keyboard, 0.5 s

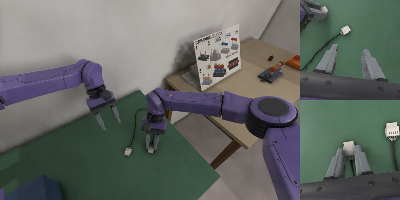R 7 582 263, -10 86 -50, -98 0 19, 24. L -156 475 306, 26 87 -42, -85 0 -53, 51. Base. Camera 611, 0 74 67, 100 0 0

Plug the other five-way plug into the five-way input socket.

R> d33 r3 s7 x23 L> d27 f29 s22 e20
